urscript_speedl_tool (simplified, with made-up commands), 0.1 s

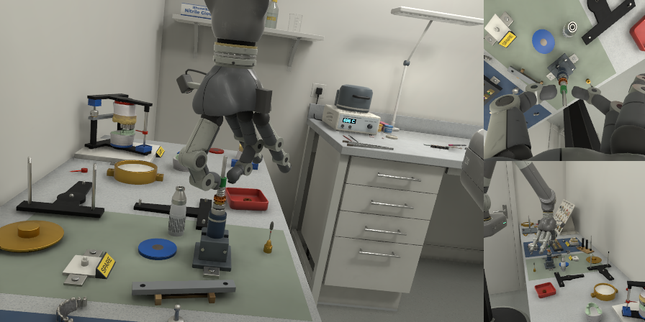R -3 192 568, 3 100 4, 63 -5 78, 24, tips 0 -25 158, 30 124 158, 0 23 160, -30 124 157. Camera 1181, 4 26 96, 99 -13 0

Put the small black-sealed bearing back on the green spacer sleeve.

speedl(in_tool([0.000, 0.003, -0.059, 0.00, 0.00, 0.00]), a=5)
rq_move(214)
set_thumb([0.000, 0.000, 0.000])
set_index([0.000, 0.000, 0.000])
set_middle([0.000, 0.000, 0.000])
set_ring([0.000, 0.000, 0.000])
